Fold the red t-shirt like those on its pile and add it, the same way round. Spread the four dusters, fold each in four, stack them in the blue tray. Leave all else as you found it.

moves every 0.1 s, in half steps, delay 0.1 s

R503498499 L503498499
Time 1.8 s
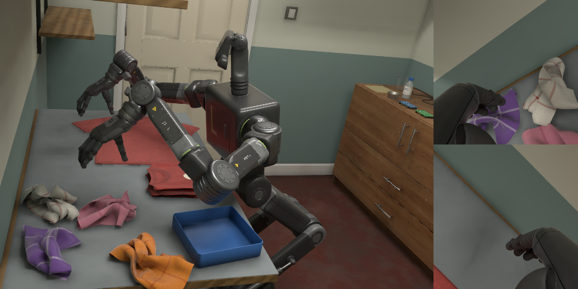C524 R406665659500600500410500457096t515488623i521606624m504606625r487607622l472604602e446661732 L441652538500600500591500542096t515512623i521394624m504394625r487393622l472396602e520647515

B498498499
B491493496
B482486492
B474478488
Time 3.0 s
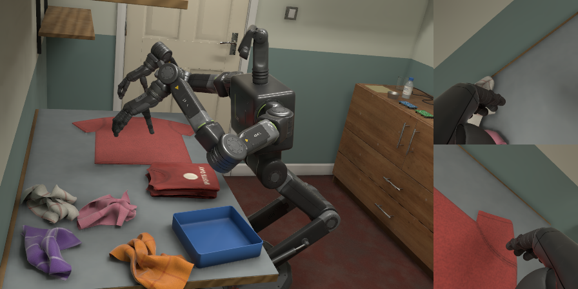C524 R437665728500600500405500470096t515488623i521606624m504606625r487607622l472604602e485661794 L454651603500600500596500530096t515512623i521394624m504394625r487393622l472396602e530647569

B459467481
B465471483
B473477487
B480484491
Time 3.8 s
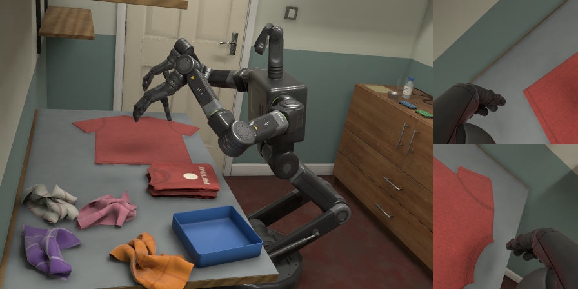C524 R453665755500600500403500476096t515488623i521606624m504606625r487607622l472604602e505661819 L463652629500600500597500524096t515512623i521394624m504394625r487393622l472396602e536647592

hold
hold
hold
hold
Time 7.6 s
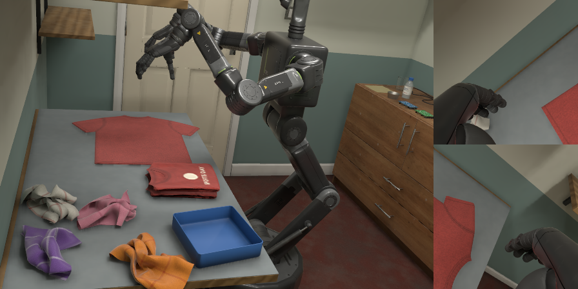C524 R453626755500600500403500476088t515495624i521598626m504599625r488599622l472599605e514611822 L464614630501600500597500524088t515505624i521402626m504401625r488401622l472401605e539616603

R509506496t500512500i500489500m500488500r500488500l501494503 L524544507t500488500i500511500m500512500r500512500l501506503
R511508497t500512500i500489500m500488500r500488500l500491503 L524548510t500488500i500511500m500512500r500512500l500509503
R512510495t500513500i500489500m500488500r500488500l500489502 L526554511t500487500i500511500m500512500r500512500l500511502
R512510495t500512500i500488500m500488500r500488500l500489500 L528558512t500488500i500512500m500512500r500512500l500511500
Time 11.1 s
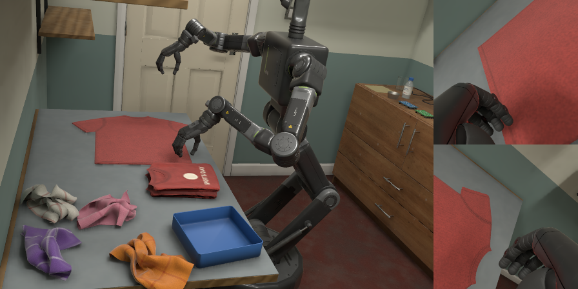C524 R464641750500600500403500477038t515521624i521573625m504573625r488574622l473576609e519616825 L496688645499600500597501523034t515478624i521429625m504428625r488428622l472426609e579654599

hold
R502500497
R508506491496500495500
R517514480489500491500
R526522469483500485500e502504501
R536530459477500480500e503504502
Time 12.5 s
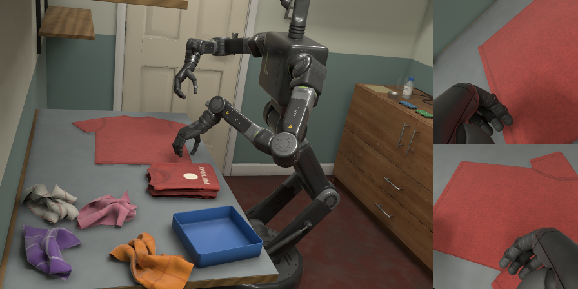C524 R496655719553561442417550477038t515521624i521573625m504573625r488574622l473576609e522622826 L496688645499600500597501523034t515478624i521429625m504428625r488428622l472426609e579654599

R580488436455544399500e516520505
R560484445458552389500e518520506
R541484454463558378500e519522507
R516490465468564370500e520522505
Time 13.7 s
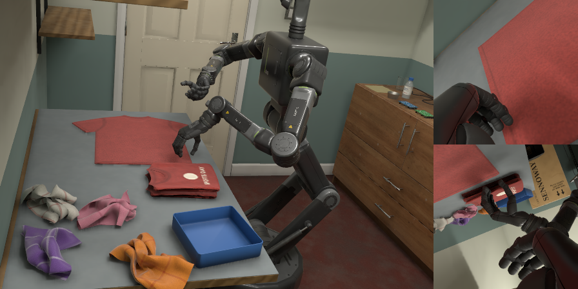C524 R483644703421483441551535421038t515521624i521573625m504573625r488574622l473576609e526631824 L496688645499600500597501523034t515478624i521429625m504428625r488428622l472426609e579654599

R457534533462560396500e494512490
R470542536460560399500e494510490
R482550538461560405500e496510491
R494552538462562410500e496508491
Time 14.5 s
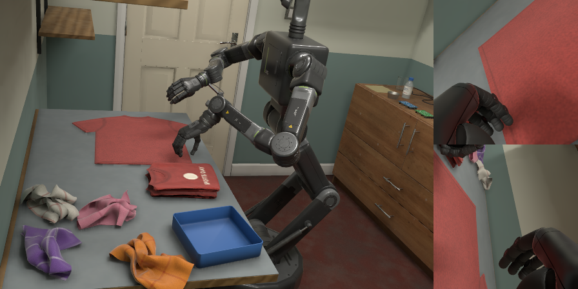C524 R476665719434575494467464412038t515521624i521573625m504573625r488574622l473576609e524634821 L496688645499600500597501523034t515478624i521429625m504428625r488428622l472426609e579654599

R530540532480556444500e493506491
R531534530485552451500e495506492
R532528528488548458500e495506492
R531524526490544462500e497504494
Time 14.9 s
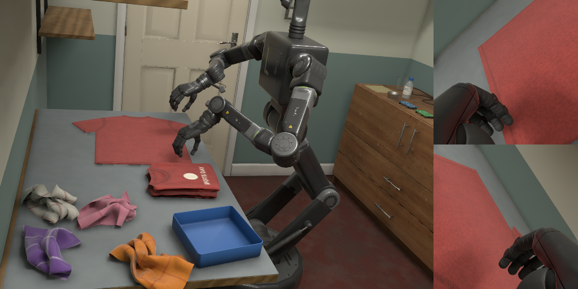C524 R484676726471596501421477443038t515521624i521573625m504573625r488574622l473576609e523636819 L496688645499600500597501523034t515478624i521429625m504428625r488428622l472426609e579654599

R531520523493538468500e497504494
R526514520496534475500e495504492
R522512518498528480500e496504495
R518508513499522483500e496502495
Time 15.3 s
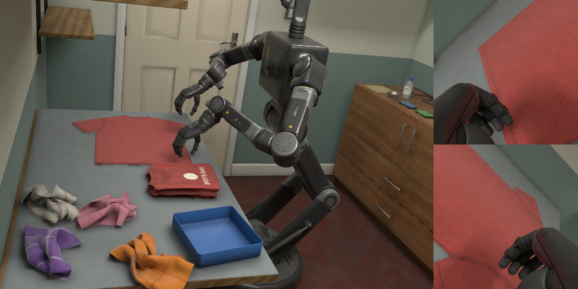C524 R491680731492600500406493467038t515521624i521573625m504573625r488574622l473576609e522637818 L496688645499600500597501523034t515478624i521429625m504428625r488428622l472426609e579654599

R513506510500516488500e498502496
R508502507500510493500
R505500503
hold
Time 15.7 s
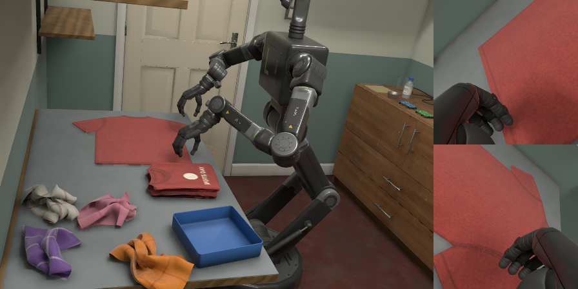C524 R493681733500600500403500476038t515521624i521573625m504573625r488574622l473576609e522637818 L496688645499600500597501523034t515478624i521429625m504428625r488428622l472426609e579654599

hold
R500500500
R498510499 L500504500
R498522499 L500510500
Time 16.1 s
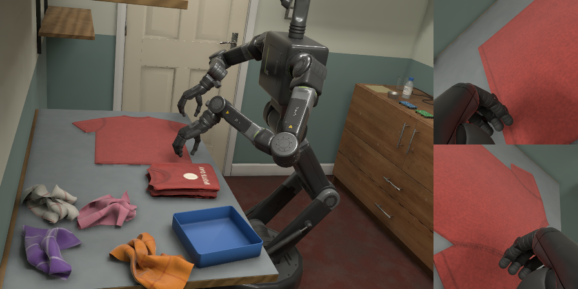C524 R493682733500600500403500477038t515521624i521573625m504573625r488574622l473576609e522637818 L496688645499600500597501523034t515478624i521429625m504428625r488428622l472426609e579654599

R498530499500502500500 L500514500
R498534499 L498516499
R497536501 L497516501499500497500
R497536501 L499516502
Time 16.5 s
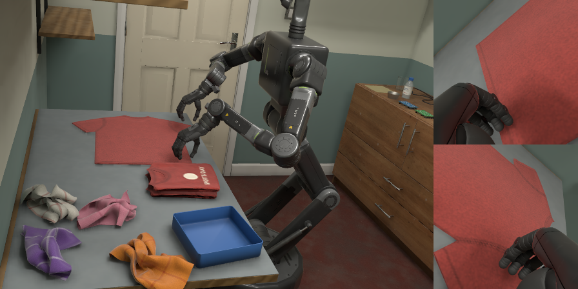C524 R493688733500600500403500477038t515521624i521573625m504573625r488574622l473576609e524639818 L495691645499600500597501523034t515478624i521429625m504428625r488428622l472426609e580654600

R497532501 L500514500
R498526499 L501512498
R500514500 L498506499
R501504498 L500502500
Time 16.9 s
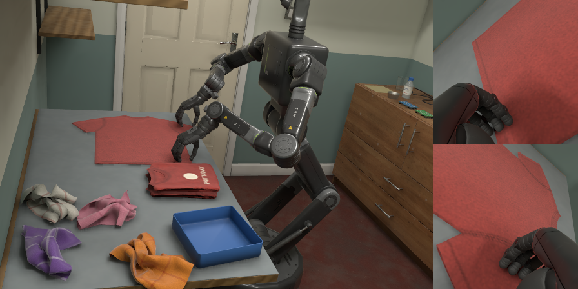C524 R492694733500600500403500477038t515521624i521573625m504573625r488574622l473576609e525641818 L495694645500600500597500523034t515478624i521429625m504428625r488428622l472426609e580655600

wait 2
R500500500 L500500500
R500502500 L500504500
R500504500 L500506500
R500506500 L501506498
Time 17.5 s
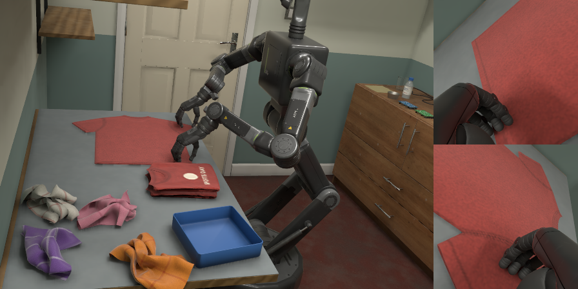C524 R492695733500600500403500477038t515521624i521573625m504573625r488574622l473576609e526642817 L495695645500600500597500523034t515478624i521429625m504428625r488428622l472426609e580656601

R502506501 L501506498
R502506501 L500506500
R502506501 L500508500
Lm500500501
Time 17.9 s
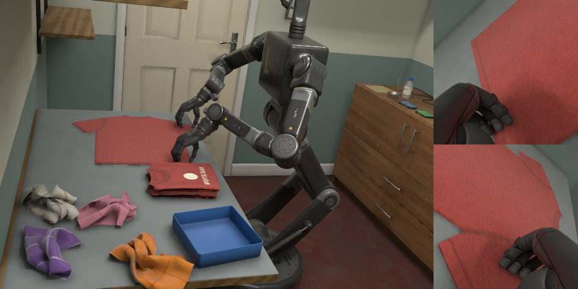C524 R492696733500600499403499477038t515521624i521573625m504573625r488574622l473576609e526642817 L495696645500600500597500523034t515478624i521429625m504428625r488428622l472426609e580656601

R500506500 Lm500500501
hold
Rt500499500 Lt500500501
Rt500499501 Li500499501
Li500498501
Rm500500501
hold
Rt500503500i500497500m500498500r500497500l500498500 Lt500495500i500503500m500503500r500503500l500503500
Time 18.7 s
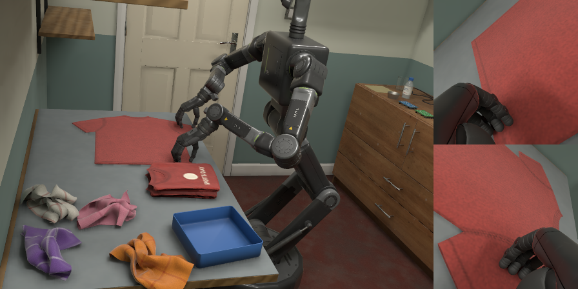C524 R492696733500600500403500477037t515521625i521573625m504573626r488574622l473576609e526642817 L495696645499600500597501523034t515478625i521429626m504429625r488428622l472426609e580656601

R498506499t500506500i500495500m500494500r500495500l500496500 L498506499t500493500i500506500m500505500r500505500l500505500
R496506500r500495500l500496500 L497506498m500505500r500505500l500505500
R494506499t500506500i500495500m500495500r500495500l500496500 L495506497t500492499i500507499m500505500r500505500l500505500
R491506499t500502499i500495500m500494500r500495500l500495500 L494506499t500493499i500508499m500505500r500505500l500505500
R491506499i500495500m500494500r500495500l500495500 L494506499m500505500r500505500l500505500
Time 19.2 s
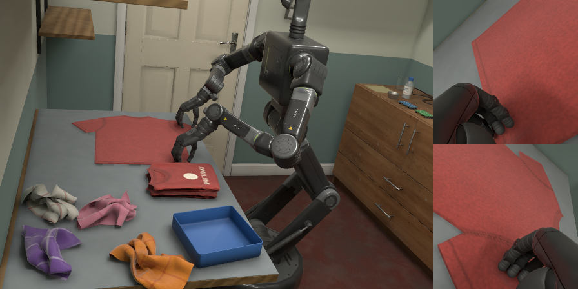C524 R492695732500600500403500477033t514520625i521568625m504568626r488567622l472571609e525642817 L494695645499600500597501523022t515471625i521434626m504434625r488434622l472432609e580656601

R491504499502500501500i500494500m500494500r500495500l500495500 L494506499t500495500i500506500m500505500r500505500l500505500
R493504500i500495500m500494500r500495500l500495500 L495506497t500496500i500506500m500505500r500505500l500505500
R493504500i500495500m500494500r500495500l500495500 L497508498t500496500i500505500m500505500r500505500l500505500
R493504500i500494500m500494500r500495500l500495500 L497508498t500495500i500506500m500505500r500505500l500505500
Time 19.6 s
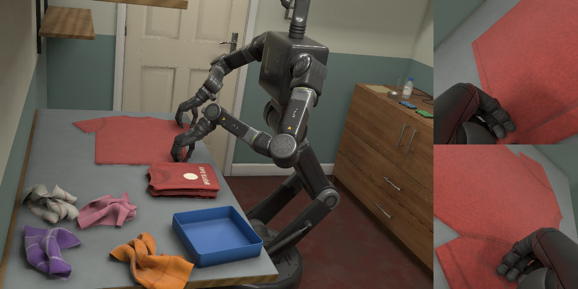C524 R490696732500600500403500477026t515522624i521562626m504562626r488562622l472566609e525642816 L493696644500600500597501523012t515466625i521440626m504440625r488440622l472438609e579656601

R493504500i500495500m500494500r500495500l500495500 L497506498t500495500i500506500m500505500r500505500l500505500
R493504500i500494500m500494500r500494500l500494500 Lt500494500i500506500m500505500r500505500l501506500
R494506499i500494500m500494500r500494500l500494500 L500508500t500492499i500507499m500505500r500505500l501506500
Ri500494499m500494499r500494500l500494500 Li500508498m500506500r500506500l500506500
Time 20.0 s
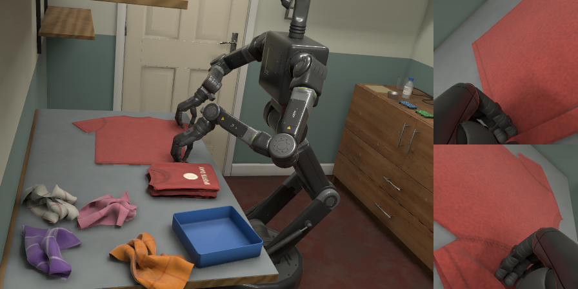C524 R489696732499600500403499477017t515522624i521555626m504555626r488555622l472558609e524642816 L492695644500600500597500523004t515464626i521445627m504446626r488447622l472445609e578656602

Ri500494499m500494499r500494500l500494500 Lt500496499m500506500r500506500l500505500
Ri500494499m500494500r500495500l501494500 L500506500t500494498i500504499m500504499
R502504501t501512498m500498499 Lt501478493i498510496m500505497
Rt503528493i499488495m501495497 L503506499t504464484i497518492m501508495
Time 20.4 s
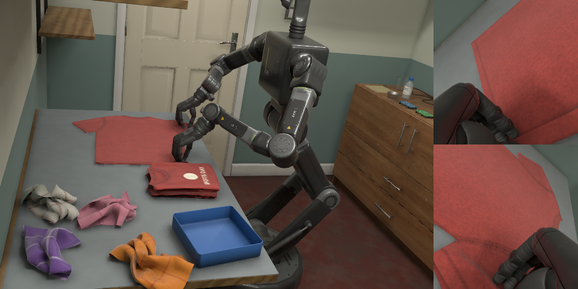C524 R488696732499600500403499477012t515522624i521549625m504549626r487548622l472551610e524642816 L492695644500600500597500523000t515464626i522449626m504450626r487453622l472451609e578656602

R502506501t505541484i498482491m501490494 Lt506454475i497524488m501510494
Rt504537483i497482490m501489494
Rm501490496
Rt505535482i497480489m501490495 Lm500510494
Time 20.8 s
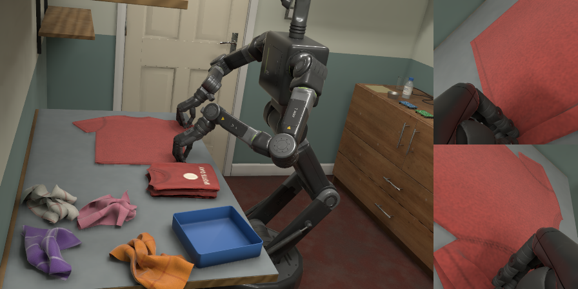C524 R489696732500600500403500477000t515535623i521546624m504546624r487547622l473549609e524642816 L492695644500600500597500523000t515459625i522449626m505450625r488453622l472451609e578656602

Rt505536482
hold
hold
Lm501513493
Lt507463478
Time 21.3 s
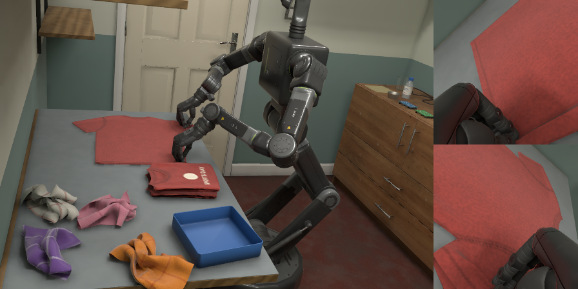C524 R489696732500600500403500477000t515536623i521546624m505546624r488547622l473549609e524642816 L492695645500600500597500523000t513455624i522451625m504448626r488453622l472451609e578656602

R496498500 L498504496
R489482498500500496500 L495496497501500494500
R481464496502500492500 L491488495502500489500
R476452493503500490500 L489484496503500488500
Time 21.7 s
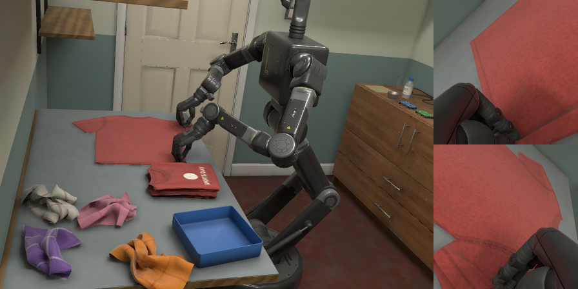C524 R487694732502600500403502477000t515537623i521546624m505546625r488547622l473549609e523641815 L491695644503600501597497523000t512453623i521452625m502448626r488453622l472451609e576655602

R473450491502500489500t505534482 L487482495503500488500t508468480
R468452491502500489500 L486480496504500489500i497520489
R466456491502500492500 L486478496504500489500
R461460491502500492500 L486480496503500488500
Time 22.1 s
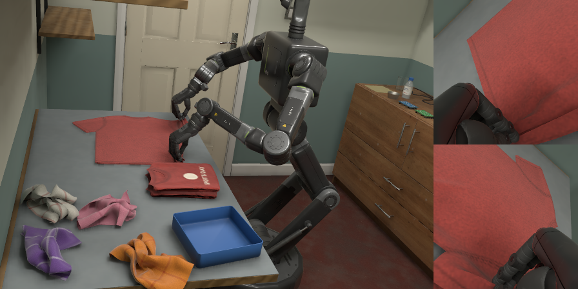C524 R482684730509600502403509477000t515538622i521546624m505547625r488547622l473549609e517638812 L489692644511599503597488523000t512450622i521454624m502448626r488453622l472451609e571653603

R459462490502500492500 L482482494503500488500
R458466489502500489500 L481486496503500488500
R453470489502500489500 L481486493503500488500
R452476488502500492500 L480488495502500489500
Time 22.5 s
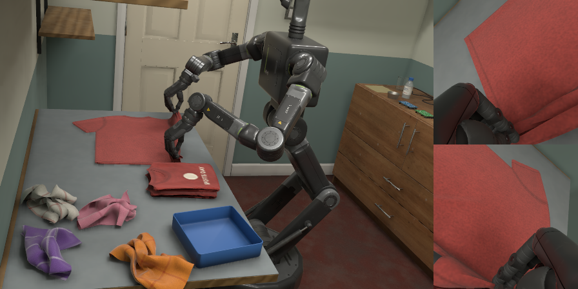C524 R473677728516599504404516477000t515538622i521547624m505547625r488547622l473549609e511635807 L485688643520598505595480523000t512450622i521454624m502448626r488453622l472451609e564651604

R452480488502500492500e472482469 L480490495503500490500
R450484487502500492500 L480492495504500489500
R455488490501500494500 L482492494502500489500
R474492494
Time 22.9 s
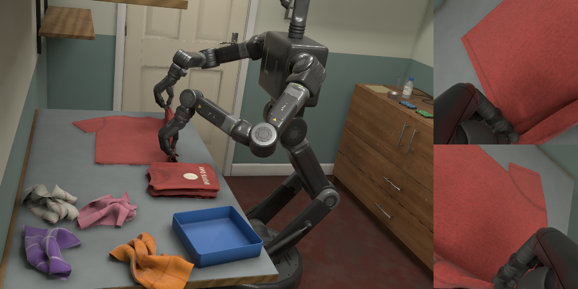C524 R463674726522597505405522478000t515538622i521547624m505547625r488547622l473549609e506632801 L481687642528596507593471522000t512450622i521454624m502448626r488453622l472451609e558649607

hold
R503496499500500500500
hold
L500498500
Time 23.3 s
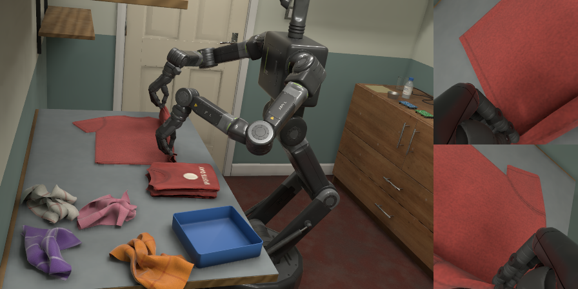C524 R461674725523597505405523478000t515538622i521547624m505547625r488547622l473549609e506632800 L481686642529595506593470522000t512450622i521454624m502448626r488453622l472451609e558649607

hold
hold
hold
hold
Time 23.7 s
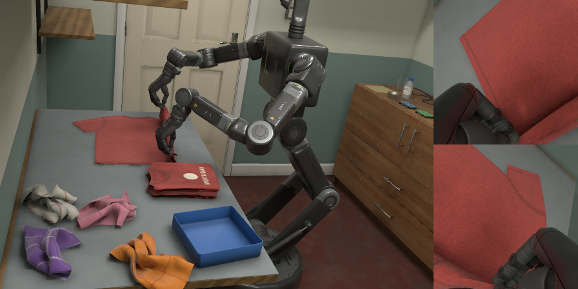C524 R461674725523597505405523478000t515538622i521547624m505547625r488547622l473549609e505632800 L480687642529595506593470522000t512450622i521454624m502448626r488453622l472451609e557649607

hold
L503498499
hold
R502498501
hold
R496498500501500498500 L500498500501500498500
R478498494502500497500 L491494499504500493500
R459498490501500494500 L483492497503500490500
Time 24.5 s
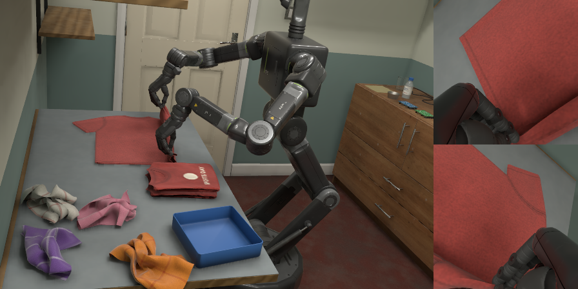C524 R460674725524597506406524478000t515538622i521547625m505547625r488547622l473549609e505631798 L480686642530595507592469522000t512450622i521454624m502448626r488453622l472451609e556649607

R452502488502500492500 L478496494504500489500
R452508488503500490500 L480502495503502488500
R454514487502500492500 L481502496503500488500
R455518490502500492500 L483504497502500489500
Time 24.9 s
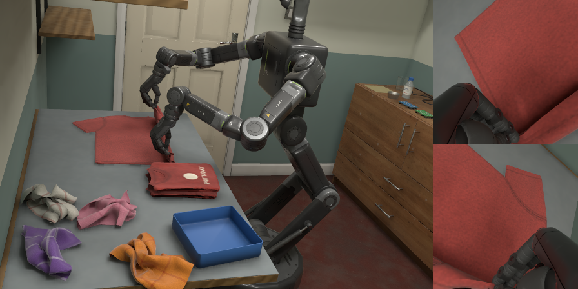C524 R450675723530595507407531478000t515538622i521547625m505547625r488547622l473549609e501630790 L476686641539592509590460521000t512450622i521454624m502448626r488453622l472451609e550646611

R458522492502500492500 L484508495503500490500
R459528490502500492500 L484510495503500490500
R464532490502500492500 L486510496502500489500
R470528492501500494500 L488510497502500489500
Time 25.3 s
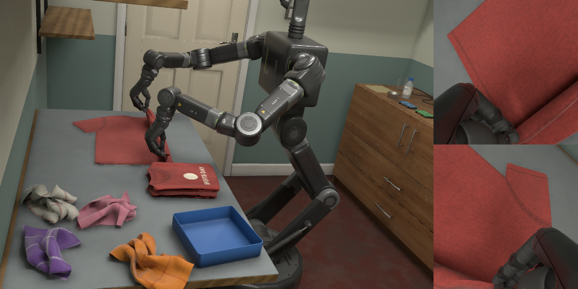C524 R442680721535593509409536479000t515539622i521547625m505547625r488547622l473549609e498630783 L473688640545589511587454520000t512450622i521454624m502448626r488453622l472451609e547645613

R484516495
hold
hold
R503498502
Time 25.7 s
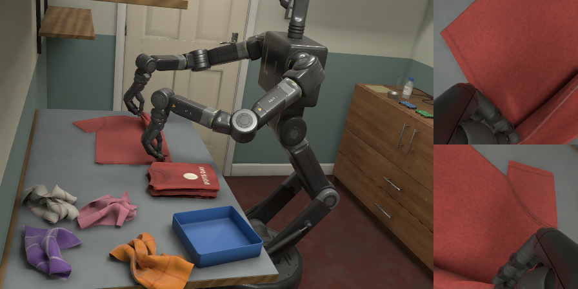C524 R438684720538592509411539479000t515539622i521547625m505547625r488547622l473549609e497630777 L471689640549586512584450519000t512450622i521454624m502448626r488453622l472451609e544643616

hold
hold
hold
R502498501
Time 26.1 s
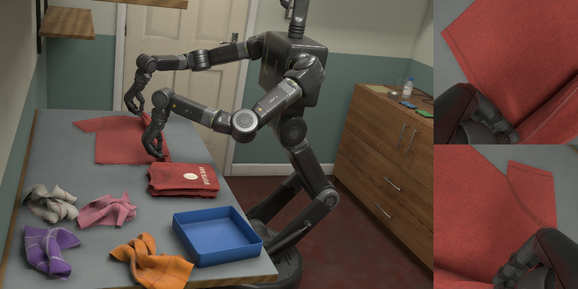C524 R438684720538592509410539479000t515539622i521547625m505547625r488547622l473549609e497630777 L471689640549586512584450520000t512450622i521454624m502448626r488453622l472451609e544643616

R502498501
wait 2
R497502498499500502500 L497500498
R490506497500500504500 L492502498
R486508496499500506500 L490502497
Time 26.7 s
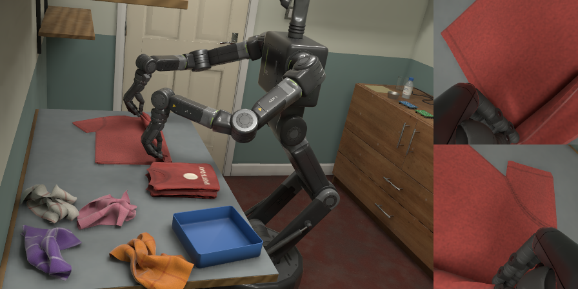C524 R437685720537593509410538479000t515539622i521547625m505547625r488547622l473549609e497630777 L470690639549586512584450519000t512450622i521454624m502448626r488453622l472451609e543643616

R481510496498500508500 L489504496
R480512495498500511500 L487504495
R481514493497500512500 L484506495
R481514493497500512500 L484504495
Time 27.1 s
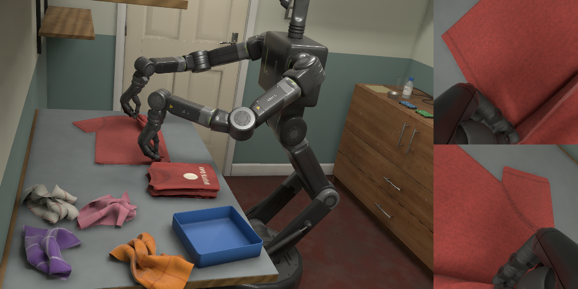C524 R432688719531595508408532478000t515539622i521547625m505547625r488547622l473549609e498631775 L467691638549586512584450519000t512450622i521454624m502448626r488453622l472451609e541642618

R480514495496500511500 L486504496
R480512495497500510500 L486504496
R481512496498502511500 L486504496
R484510495499500509500 L489504496
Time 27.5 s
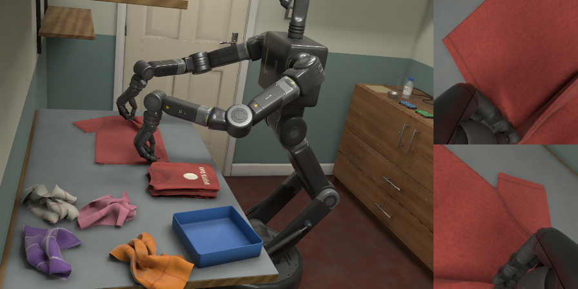C524 R428691718524597506406525478000t515539622i521547625m505547625r488547622l473549609e498633773 L464692638549586512584450519000t512450622i521454624m502448626r488453622l472451609e538640621

R488508497498500508500 L493502496
R494504499 L497500498
hold
hold
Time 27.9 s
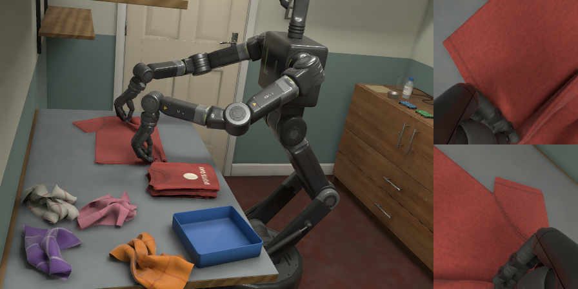C524 R425692717521598505405521478000t515539622i521547625m505547625r488547622l473549609e498633772 L463693637549587512584450520000t512450622i521454624m502448626r488453622l472451609e537640621

hold
L502498501
hold
R503496499
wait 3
R503494502 L502496501
R508484502 L504490500
R511474504 L508484502498500503500
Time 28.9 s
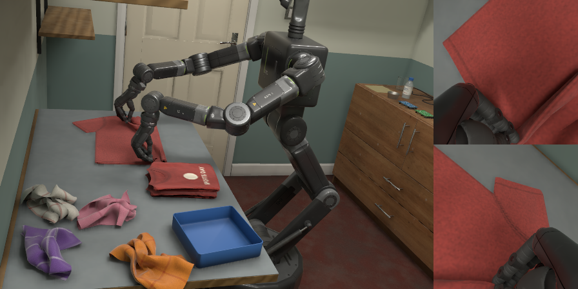C524 R426692717521598505405521478000t515539622i521547625m505547625r488547622l473549609e498633773 L463693637549586512584450520000t512450622i521454624m502448626r488453622l472451609e537640621

R514464504e495486520 L512480503499500506500
R519460504 L514480504
R520458505 L514478504500500504500
R523456504 L514478504499500506500
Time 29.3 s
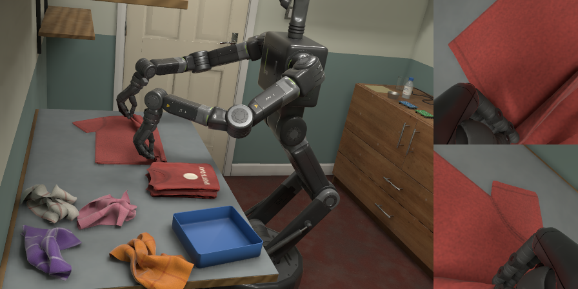C524 R428686718520598505405521478000t515539622i521547625m505547625r488547622l473549609e498631777 L464690638546588511586452520000t512450622i521454624m502448626r488453622l472451609e539641619

R525456508 L517478503499500506500
R531458507500500500500 L519478504499500506500
R534458509 L520478505499500506500e517500480
R536460510 L522480506498500508500
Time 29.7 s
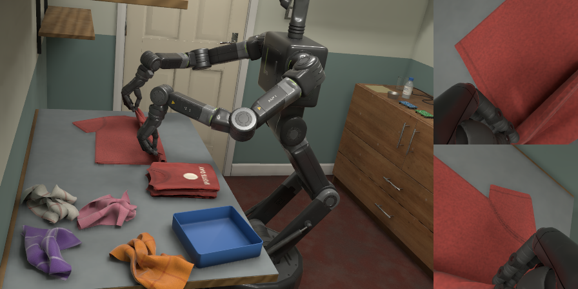C524 R434677719520598505405521478000t515539622i521547625m505547625r488547622l473549609e498629784 L467685638542590510588457521000t512450622i521454624m502448626r488453622l472451609e544642614

R541460510 L524482507498500508500
R545460510 L525484508498500508500
R549460511 L529482506498500508500
R550464513 L531484507498500508500
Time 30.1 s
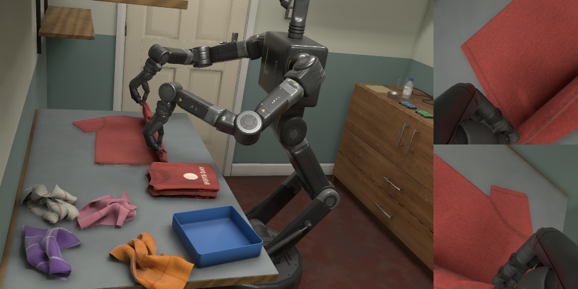C524 R442669721520598504405520478000t515539622i521547625m505547625r488547622l473549609e500628790 L472682640536593508590463521000t512450622i521454624m502448626r488453622l472451609e549644610

R550470513 L531486507499500509500
R551474512 L530490508499500509500
R549482511e508494526 L528492507498500508500
R547492511e510496527 L526496506499500506500
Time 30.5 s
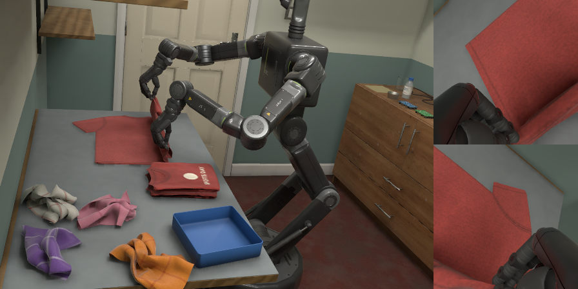C524 R451664723520598505405520478000t515539622i521547625m505547625r488547622l473549609e501627795 L477680641531595508592468522000t512450622i521454624m502448626r488453622l472451609e553645607

R543502509 L525502505499500506500
R542510511 L522506506500500504500
R539516509 L520510505500500504500
R536520510 L519512504500500504500
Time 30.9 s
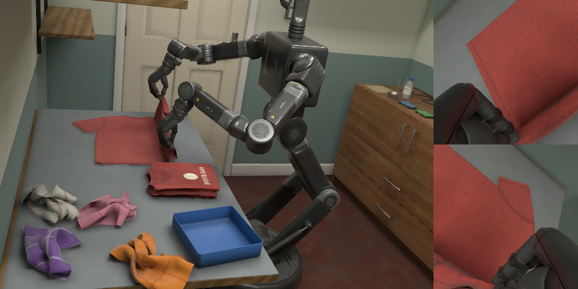C524 R461665725520598505405521478000t515539622i521547625m505547625r488547622l473549609e504628801 L482681642526596507594473522000t512450622i521454624m502448626r488453622l472451609e558648605

R533522508 L517512503498500503500
R528520507 L514510504
R518512506 L509506501499500502500
L504502500
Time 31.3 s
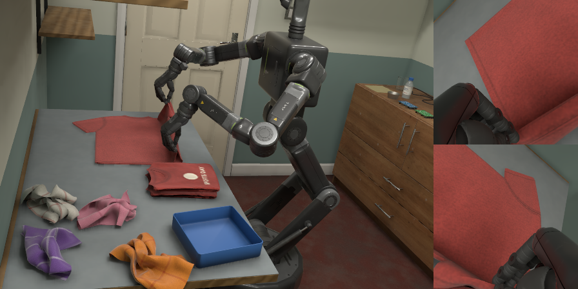C524 R466669727520598505405521478000t515539622i521547625m505547625r488547622l473549609e507630804 L484683643525597506594475522000t512450622i521454624m502448626r488453622l472451609e561649604

R503498499
hold
hold
hold
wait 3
